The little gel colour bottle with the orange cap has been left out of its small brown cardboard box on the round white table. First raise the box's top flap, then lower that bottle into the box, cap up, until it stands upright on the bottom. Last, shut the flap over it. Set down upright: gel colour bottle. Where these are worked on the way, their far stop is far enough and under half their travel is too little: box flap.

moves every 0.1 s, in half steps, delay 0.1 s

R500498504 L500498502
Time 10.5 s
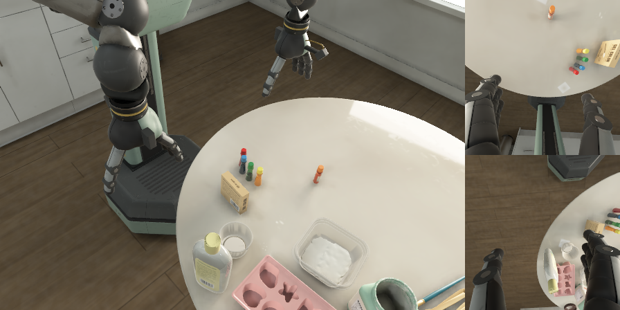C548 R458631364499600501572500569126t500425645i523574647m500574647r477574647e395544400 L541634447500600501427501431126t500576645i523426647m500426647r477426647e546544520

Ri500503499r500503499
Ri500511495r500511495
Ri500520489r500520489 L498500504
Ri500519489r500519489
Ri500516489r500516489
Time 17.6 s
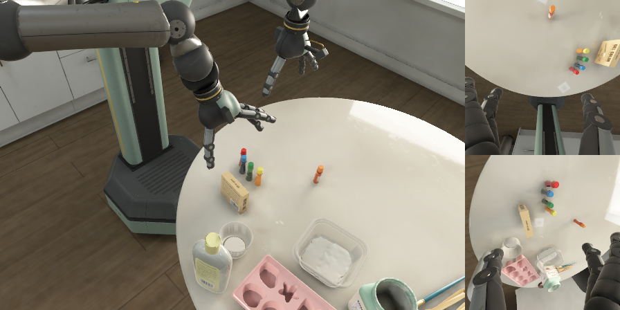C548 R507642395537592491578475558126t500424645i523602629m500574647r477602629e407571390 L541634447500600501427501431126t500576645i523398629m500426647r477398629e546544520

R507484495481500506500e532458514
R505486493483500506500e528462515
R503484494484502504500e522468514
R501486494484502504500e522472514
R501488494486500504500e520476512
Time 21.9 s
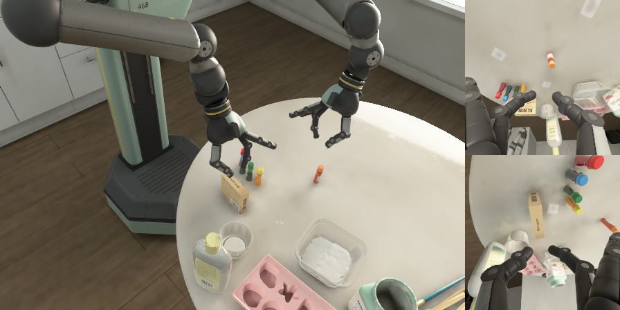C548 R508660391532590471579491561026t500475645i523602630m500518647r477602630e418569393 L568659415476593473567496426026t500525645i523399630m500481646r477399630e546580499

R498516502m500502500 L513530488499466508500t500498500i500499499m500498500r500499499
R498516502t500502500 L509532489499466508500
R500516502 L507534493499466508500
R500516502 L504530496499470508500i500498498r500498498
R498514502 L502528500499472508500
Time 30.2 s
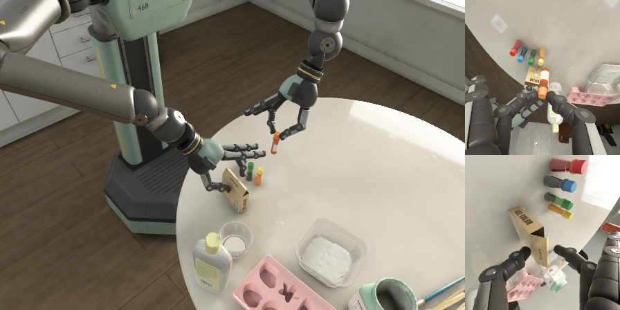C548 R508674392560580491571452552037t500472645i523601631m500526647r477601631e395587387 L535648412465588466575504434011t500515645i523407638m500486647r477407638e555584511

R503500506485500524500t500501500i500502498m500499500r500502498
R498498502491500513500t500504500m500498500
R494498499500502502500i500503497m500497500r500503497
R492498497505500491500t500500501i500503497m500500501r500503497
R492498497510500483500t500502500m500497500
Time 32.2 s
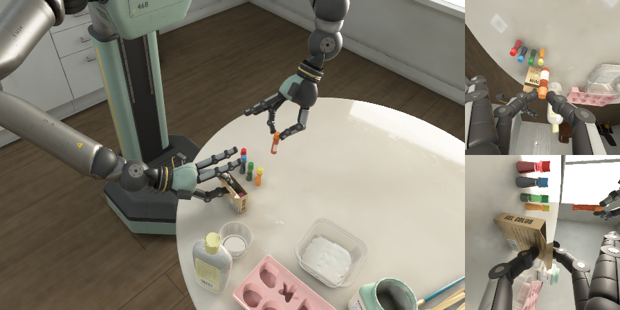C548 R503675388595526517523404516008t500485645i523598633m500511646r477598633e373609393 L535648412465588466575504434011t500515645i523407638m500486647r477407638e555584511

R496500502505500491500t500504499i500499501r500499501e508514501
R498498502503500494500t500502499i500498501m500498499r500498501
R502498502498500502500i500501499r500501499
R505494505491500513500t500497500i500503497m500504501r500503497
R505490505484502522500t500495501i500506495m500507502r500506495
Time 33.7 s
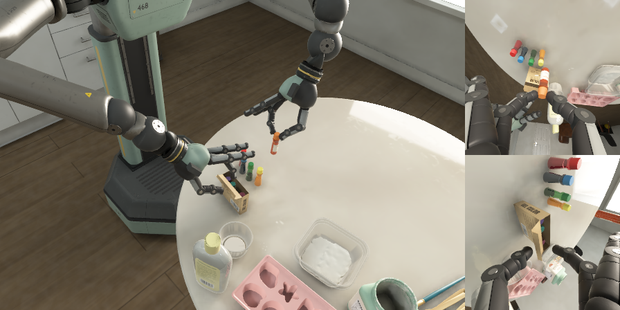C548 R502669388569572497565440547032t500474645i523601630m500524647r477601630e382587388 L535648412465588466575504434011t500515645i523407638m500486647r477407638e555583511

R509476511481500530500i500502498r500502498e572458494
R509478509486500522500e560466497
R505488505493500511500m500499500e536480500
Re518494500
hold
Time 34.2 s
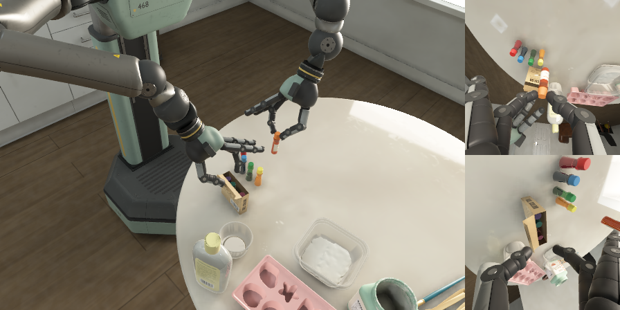C548 R503664389555583487574459554032t500474645i523601631m500524647r477601631e392580388 L535649412465588466575504434011t500515645i523407638m500486647r477407638e555584511

hold
hold
Rm500501500
Rt500493503i500499501m500508502r500499501
Rt500477505i500489508m500523504r500489508
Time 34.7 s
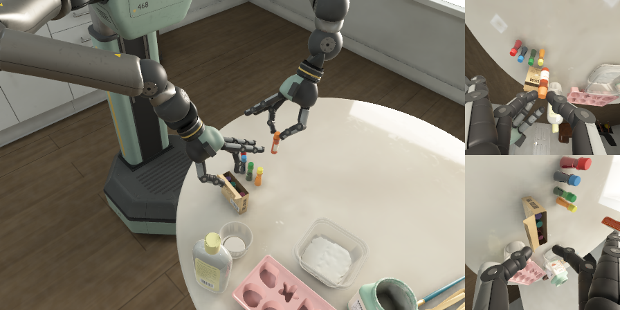C548 R503664389555583488574459553040t500471646i523600632m500528648r477600632e393580388 L535648412465588466575504434011t500515645i523407638m500486647r477407638e555584511

Rt500460502i500480513m500534502r500480513
Rt500461499i500481512m500541498r500481512
Rt500469495i500483508m500529496r500483508
Rt500483495m500516496
Rt500491497
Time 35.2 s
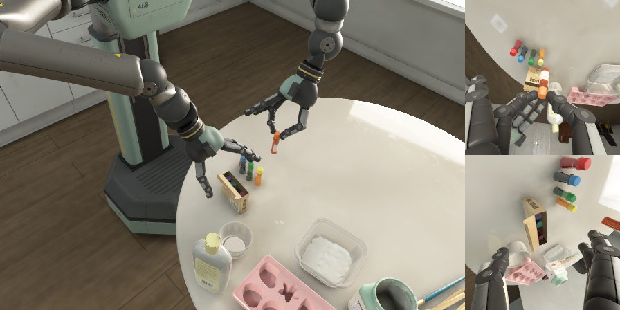C548 R503664389555583488574459553126t500427646i523574646m500572647r477574646e393580388 L535648412465588466575504434011t500515645i523407638m500486647r477407638e555584511

hold
R498498500498500500500t500500499i500498500m500499500r500498500 L498498502
R488494497496502502500t500505500i500495500m500495500r500495500 L491498495500504502500
R477490493493502505500t500508500i500492500m500491500r500492500 L482498484498506504500
R466488484489502507500t500510500i500490500m500490500r500490500 L471500475496508504500
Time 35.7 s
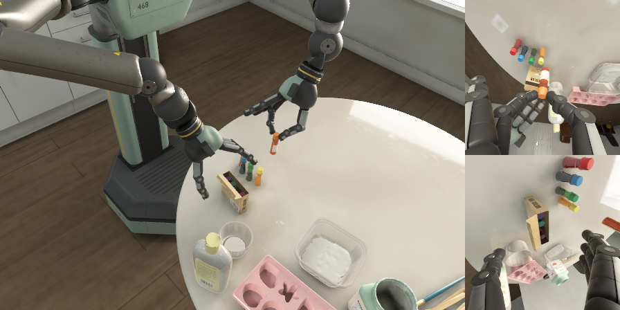C548 R499663387552584484576463554117t500431646i523566647m500566647r477566647e391579388 L533648409463587467573505432011t500515645i523407638m500486647r477407638e554584508

R459488481487502510500t500510500i500490500m500490500r500490500 L466502470496512504500
R455486481485502510500t500508500i500490500m500490500r500490500 L464502468497512506500
R457486481485502512500t500506499i500490500m500489500r500490500 L466502466495512507500
R459488481487504512500t500506499i500489500m500489500r500489500 L466506468495512507500
R464490484487502510500t500506499i500489500m500489500r500489500e492486503 L466508468495512507500
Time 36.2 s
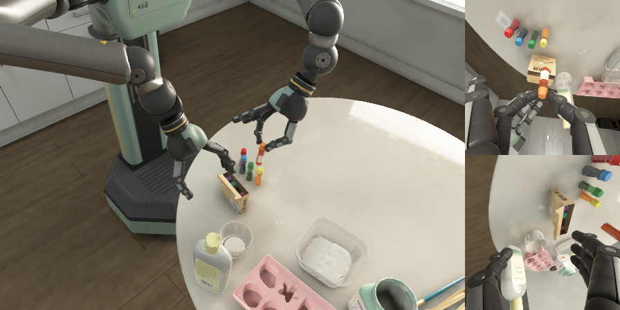C548 R488660380544585472579478556089t500443645i523550647m500550647r477550647e386576389 L523650399454583469564507423011t500515645i523407638m500486647r477407638e545584497

R471496489489502507500t500508500i500488500m500489500r500488500e496488502 L466514470495512505500
R481498494493502505500t500508500i500488500m500488500r500488500 L466516472496512504500
R492498499t500509500i500495500m500495500r500495500 L469520475497510506500
Rt500510500i500495500m500495500r500495500 L476522481495508505500
Rt500510500i500496500m500497500r500496500 L485522490496506502500
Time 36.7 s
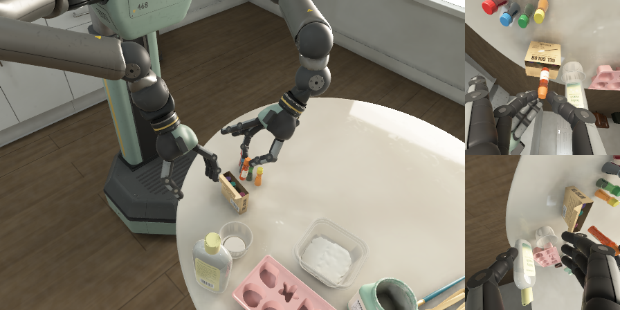C548 R484660378541585468580483557066t500454645i523538647m500538647r477538647e385574389 L515656391447579471555507417011t500515645i523407638m500486647r477407638e533587487

Rt500510500 L490514497498506502500
Rt500501500i500497500m500497500r500497500 L494506503
Rt500500499i500499500m500499500r500499500
Rt500502500
Rt500503500i500499500m500499500r500499500
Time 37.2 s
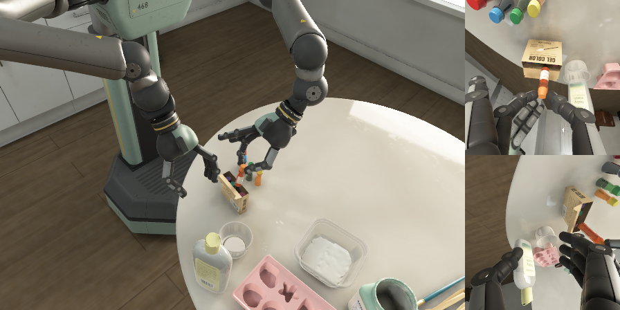C548 R484660379541585467580483557059t500459645i523535647m500536647r477535647e385574389 L514657391445579472553507416011t500515645i523407638m500486647r477407638e530588484

Rt500505500i500498500m500498500r500498500
Rt500502500i500501500m500500499r500501500
Rt500502500i500501500m500501500r500501500
L497498506
hold
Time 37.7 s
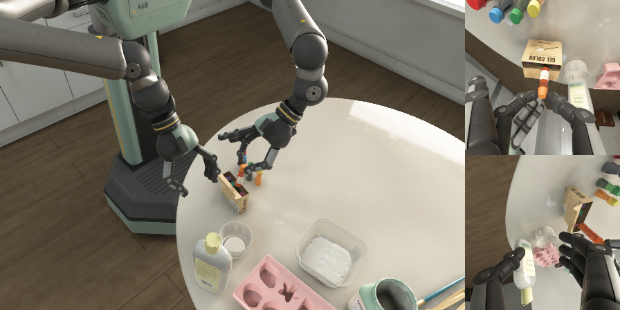C548 R484660378541585468580483557056t500462645i523535647m500536647r477535647e385574389 L514657391445579472553507416011t500515645i523407638m500486647r477407638e530588484

hold
hold
L501500506
L501502506498498502500
L498504504498498504500
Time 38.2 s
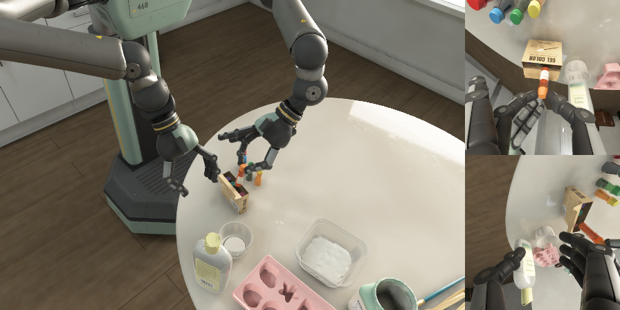C548 R484660378541585468580483557056t500463645i523535647m500536647r477535647e385574389 L514658391445578471554507416011t500515645i523407638m500486647r477407638e531588485

L500506504
L498506504
R498498502 L499504506
L501502508
L503502508
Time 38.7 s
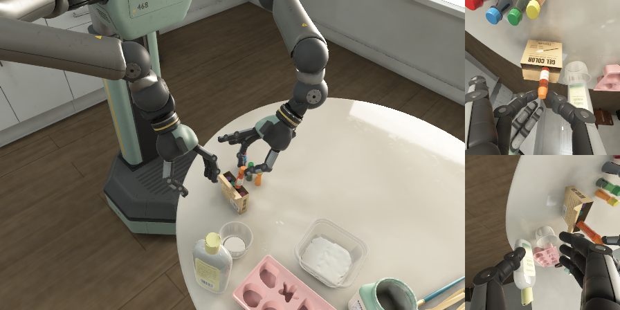C548 R484660378541585468580483557056t500463645i523535647m500536647r477535647e385574389 L514659391444578471554507416011t500515645i523407638m500486647r477407638e531589485

L501504508
L499504506
L498504504
L498504504
L499504506
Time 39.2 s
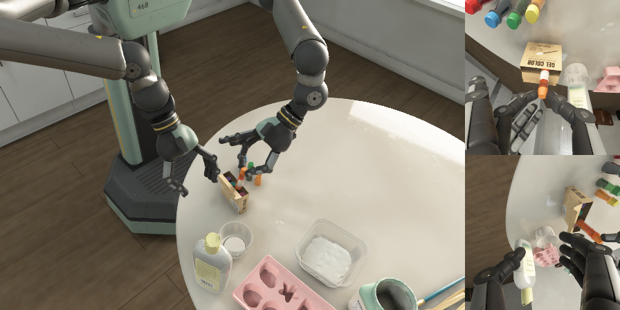C548 R484660378541585468580483557056t500463645i523535647m500536647r477535647e385574389 L515661391444578471554507416011t500515645i523407638m500486647r477407638e530590484

L496504504
L496504502502498498500
L492504503503500494500
L490504501505500491500
L490506501507500489500
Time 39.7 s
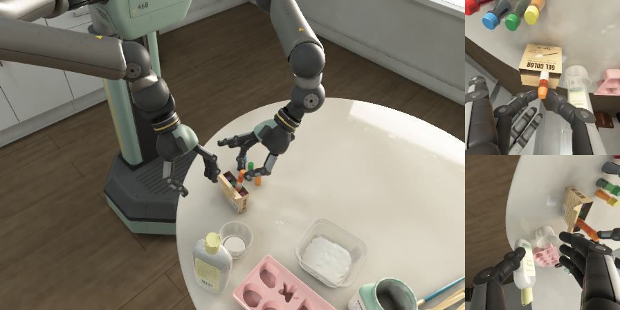C548 R484660378541585468580483557056t500463645i523535647m500536647r477535647e385574389 L514663390448581473555507417011t500515645i523407638m500486647r477407638e528590483

L492508501507500489500
L492506501507500491500
L494506501505500491500
L492506501505500491500
L494508503505500493500e479498490
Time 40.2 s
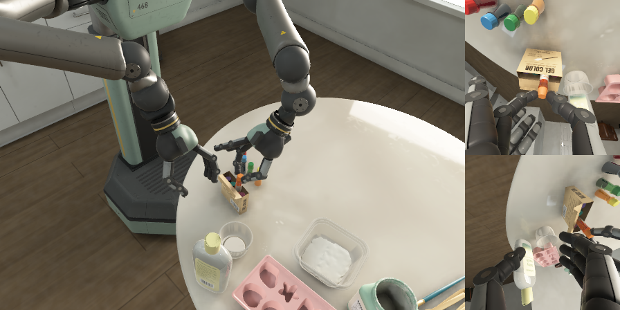C548 R484660378541585468580483557056t500463645i523535647m500536647r477535647e385574389 L512666389455587479555508417011t500515645i523407638m500486647r477407638e518589477

L495508505503500494500e490498497
L497510506e490506497
L496508504502500496500e487504495
L496508504e491504495
L499508506e498506498
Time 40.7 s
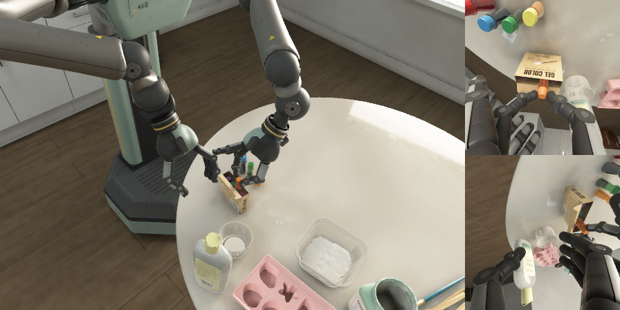C548 R484660378541585468580483557056t500463645i523535647m500536647r477535647e385574389 L512669389458589481555508417011t500515645i523407638m500486647r477407638e517588477

L501510506e500508500
L501510506
L499508506
L496508504
L494508503
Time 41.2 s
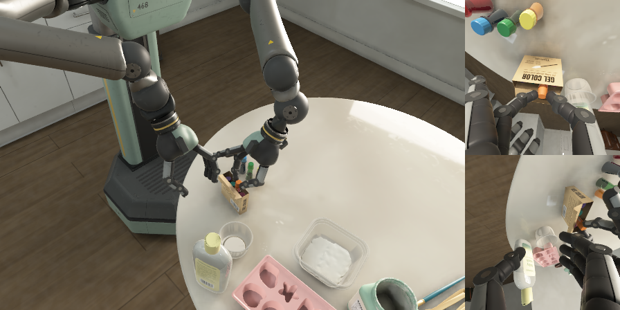C548 R484660378541585468580483557056t500463645i523535647m500536647r477535647e385574389 L512671389458589480555508417011t500515645i523407638m500486647r477407638e517590477

L496506504
L499506506
L501508506e500506500
L501508506e502504500
L503506508e500506500
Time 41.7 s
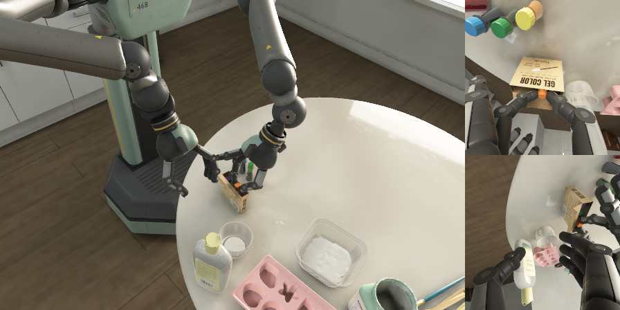C548 R484660378541585468580483557056t500463645i523535647m500536647r477535647e385574389 L512674388458589480555508417011t500515645i523407638m500486647r477407638e518591477

L501504508e498508498
Le496506498
L498498504t500496499i500499499m500509497r500499499
L498498504
hold
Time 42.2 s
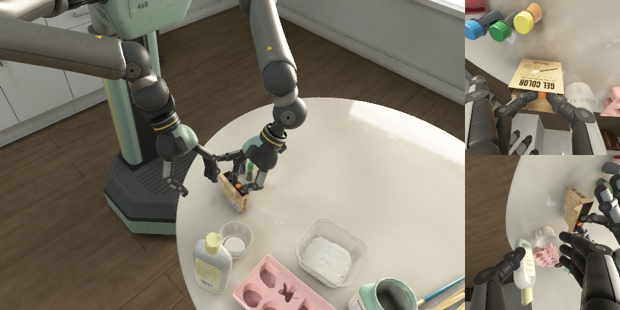C548 R484660378541585468580483557056t500463645i523535647m500536647r477535647e385574389 L512675389458589480555508417011t500515645i523409639m500486647r477409639e518591477

hold
hold
hold
L499498506t500496499i500498498m500506498r500498498
Lt500499500i500499499m500502500r500499499
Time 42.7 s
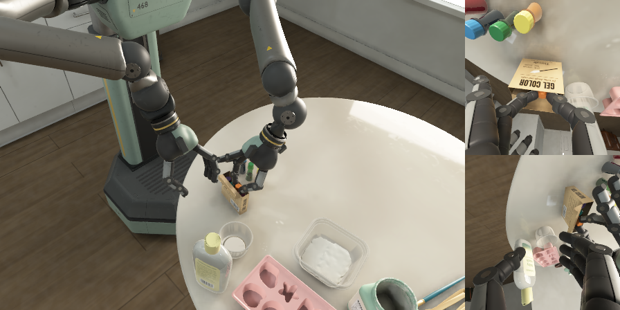C548 R484660378541585468580483557056t500463645i523535647m500536647r477535647e385574389 L512675389458589480555508417011t500515645i523410640m500486647r477410640e518591477

L501496506t500501500i500499500m500499500r500499500
L501494506
L499490506t500501500
L499484506t500501500m500499500
L501474506t500504500i500501501m500497500r500501501
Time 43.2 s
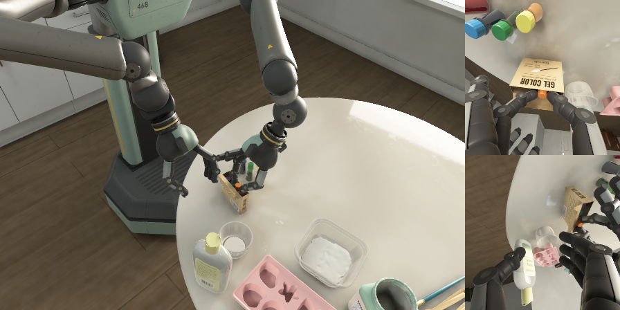C548 R484660378541585468580483557056t500463645i523535647m500536647r477535647e385574389 L512673389458589480555508417015t500517646i523410639m500484647r477410639e519590478

L503464510500498500500m500496500
L513456523500494500500i500496497m500498500r500496497
R502498504 L526448535500490498500t500502499i500492494r500492494
R515496510498500502500 L536454548502486498500t500501499i500491493r500491493
R528496519495500507500 L541464556502486498500i500494495r500494495
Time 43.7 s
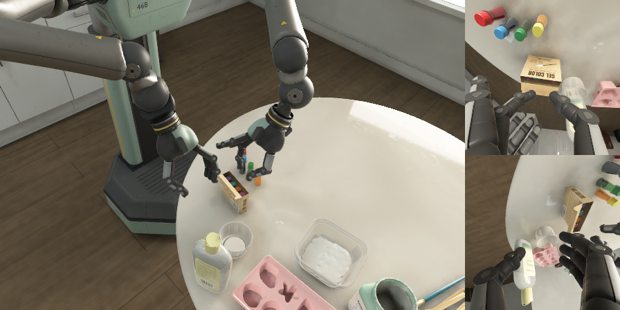C548 R486659379540585467581484557056t500463645i523535647m500536647r477535647e387574389 L518661396462590477563507422021t500520645i523404635m500481647r477404635e533581486

R541498527493500511500 L543470559500488498500i500496497r500496497
R550498530491500513500 L543476557500488498500i500496497r500496497
R554498532491500513500 L543482557500488498500
R552502534491500513500e607482518 L543484557500488498500i500496496r500496496
R550506532491500511500 L541484558500488498500i500496496r500496496
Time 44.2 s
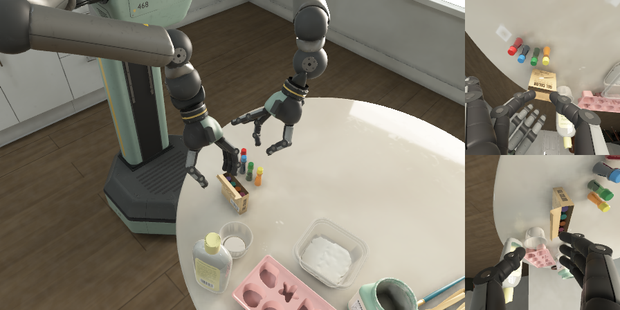C548 R498660386531587461582497558056t500463645i523535647m500536647r477535647e412569391 L529656410467590473571505430021t500521645i523401632m500481647r477401632e551578505

R543508527491500511500 L536486552500490498500
R526514519495500509500 L527492539502492500500
R513514511496500504500 L517494524502494500500
R504508504 L505496511
R498502500
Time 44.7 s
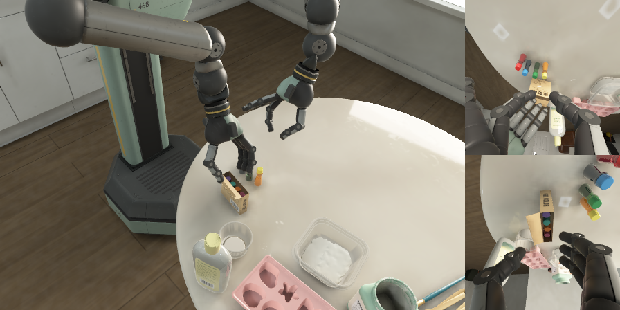C548 R506663390525586456582505558056t500463645i523535647m500536647r477535647e426569395 L536654419470591471576504435021t500521645i523397629m500481647r477397629e557577515

hold
hold
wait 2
L500498500
R498498500 L500498498
hold
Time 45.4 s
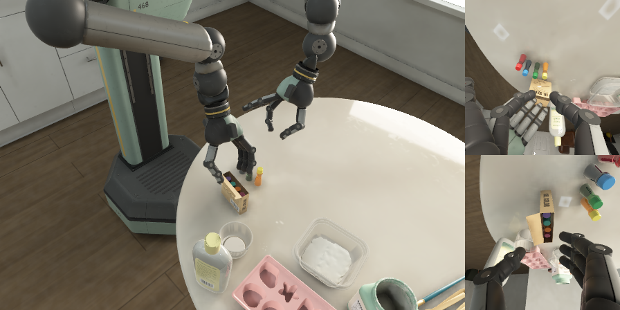C548 R505663390526586457582505558056t500463645i523535647m500536647r477535647e426570395 L536654419470591471575505435021t500521645i523397629m500481647r477397629e557577514

hold
hold
R498514498502500498500
R497530494504500496500
R495536495505500491500
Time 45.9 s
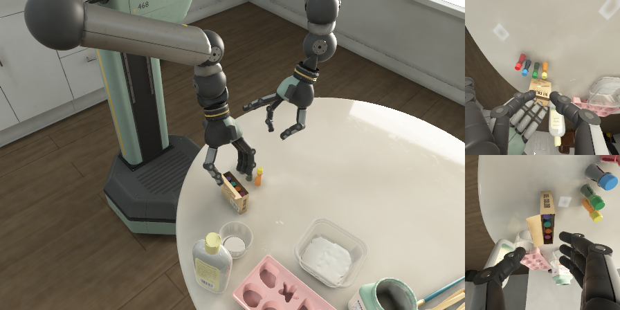C548 R505667389527587458582503558056t500463645i523535647m500536647r477535647e425572394 L536654419470591471575504435021t500521645i523397629m500481647r477397629e557577514

R496534498507500489500t500502500i500499500m500498500r500499500
R498526502505498491500t500504500i500498500r500498500
R500518504503498494500t500501500
R502508504t500501500i500499500r500499500
R502502504t500504499i500497499m500497499r500497499
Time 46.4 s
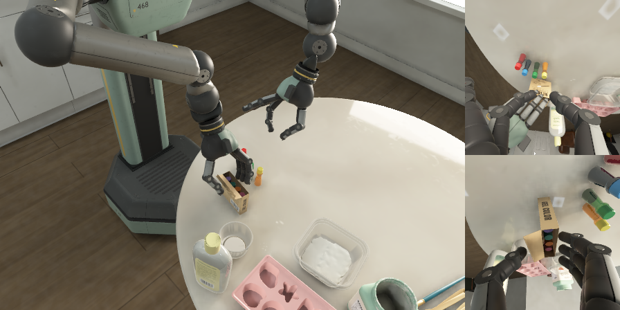C548 R505674389533586462581495558052t500465645i523534647m500534647r477534647e420577391 L536654419470591471575504435021t500521645i523397629m500481647r477397629e557577514

R505498505498500502500t500502500i500498500m500498500r500498500
R505496505495500507500t500505500i500495500m500495500r500495500e534488512
R503494506493500511500t500502500i500499500m500499500r500499500
R503492508492500515500t500504500i500498500m500498500r500498500
R503492506490500515500t500502500i500498500m500498500r500498500
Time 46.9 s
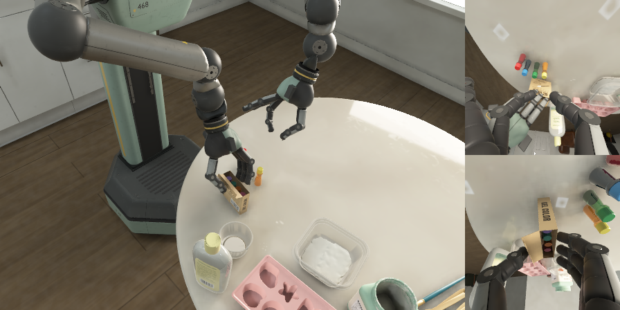C548 R506673390526587458581504558045t500469645i523531647m500531647r477531647e428575395 L536654419470591471575504435021t500521645i523397629m500481647r477397629e557577514

R505494505488500516500i500499500m500499500r500499500
R505496505490500515500t500504499i500497500m500497500r500497500
R505496505489500513500t500505499
R503496506489500513500
R505496507491500513500t500501501i500498500m500498500r500498500e548490531
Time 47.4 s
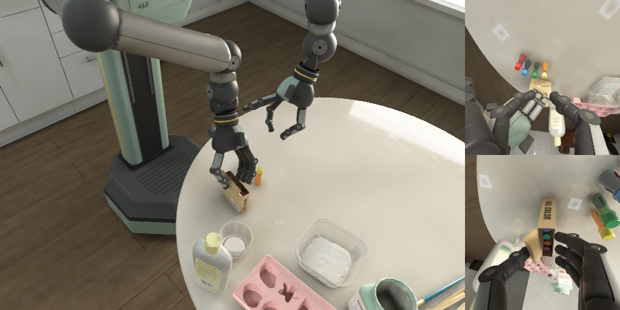C548 R508672391513584448579523557036t500474644i523527647m500527647r477527647e440574401 L536654419470591471575504435021t500521645i523397629m500481647r477397629e557577514

R505494507491502513500t500503501i500495500m500495500r500495500e548486535
R505494507491500511500t500504501e544490533
R505496505491500511500t500505500i500495500m500495500r500495500e540494532
R505498505493500511500t500505500i500495500m500495500r500495500e538494532
R503500506t500505500i500495500m500495500r500495500
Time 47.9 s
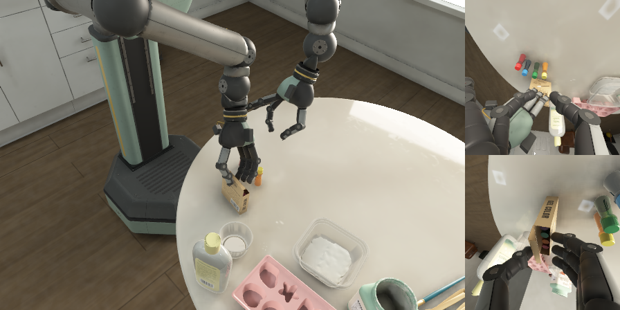C548 R509671392504581442576535555025t500478645i523521647m500521647r477520647e451570410 L536654419469591471575504435021t500521645i523397629m500481647r477397629e557577514

R502498504t500505500i500495500m500495500r500495500
R502500504500500498500t500505500i500495500m500495500r500495500
R502502504502500496500t500503499i500499500m500499500r500499500
R502502504507500489500t500505498i500498499m500498499r500498499
R500500504512500482500t500501500i500499500m500499500r500499500
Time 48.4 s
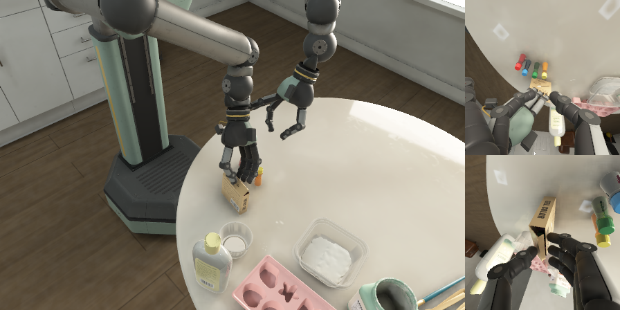C548 R510672393508582444578530555015t500484644i523516646m500516646r477516646e451570409 L536654419469591471575505435021t500521645i523397629m500481647r477397629e557577514

R498498502514500480500t500503500i500498500m500498500r500498500
R498496500512500482500t500503500i500498500
R498498500507500489500t500503499
Rt500498500i500500501
Rt500497501
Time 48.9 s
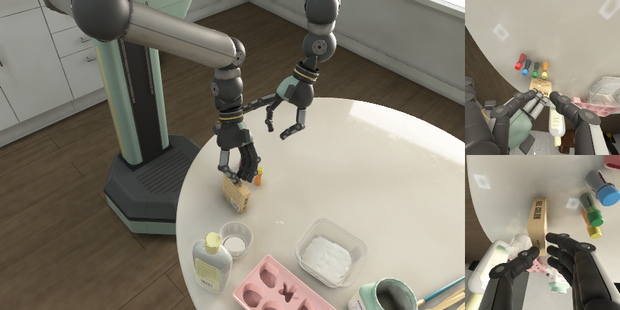C548 R511672393518585451580516557012t500485644i523515647m500514646r477514646e442570403 L536654419470591471575504435021t500521645i523397629m500481647r477397629e557577514

R500500502t500497501
Rt500498501
Ri500500499
R498500500504500496500
R500500500507500491500
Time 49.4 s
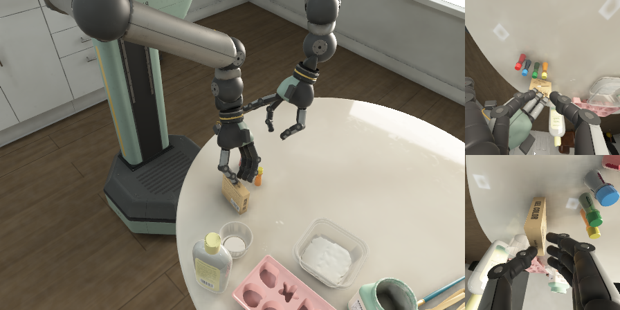C548 R511672393518586452581515557014t500482645i523515646m500514646r477514646e441570402 L536654419469591471575505435021t500521645i523397629m500481647r477397629e557577514

R500502500507500491500
Rt500501500
R500498502500500500500
hold
Rt500502499
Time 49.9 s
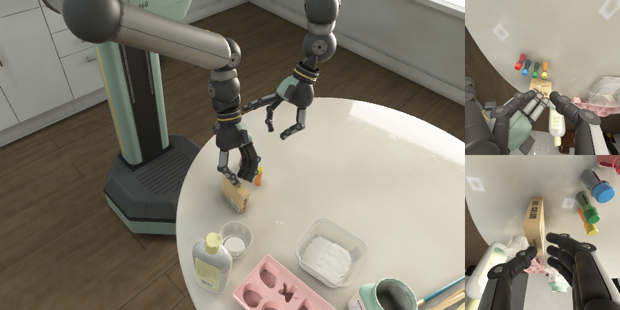C548 R511672393521586454581511557014t500483645i523515646m500514646r477514646e439570401 L536654419469591471575505435021t500521645i523397629m500481647r477397629e556577514

hold
hold
hold
R498494502
R498488502t500497500i500502500m500503500r500503500
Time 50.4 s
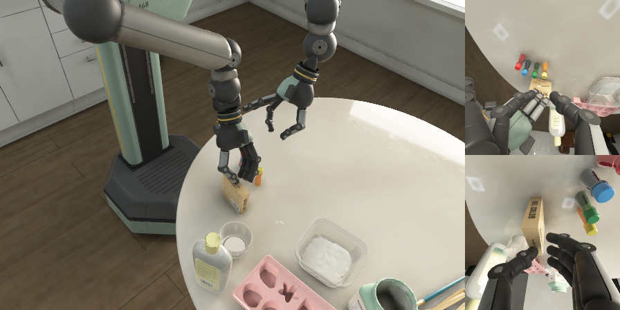C548 R511671393521586454581511557013t500484644i523515646m500514646r477514646e439570401 L536654419469591471575505435021t500521645i523397629m500481647r477397629e557577514

R498480502
R498470500502500498500
R494450497505500493500t500495500i500505500m500504500r500505500
R485432494507500489500t500493500i500508500m500507500r500508500
R470428487509500487500t500490500i500510500m500510500r500510500
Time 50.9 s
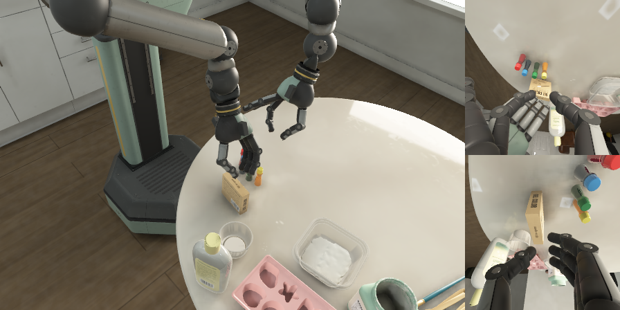C548 R510660393525587457581505558024t500478645i523520646m500520646r477520646e431564398 L536654419469591471575505435021t500521645i523397629m500481647r477397629e557577514

R460434483509500487500e415470478
R453446479509500489500
R451458478509500491500i500502500
R460474483505500491500
R475484489503500494500
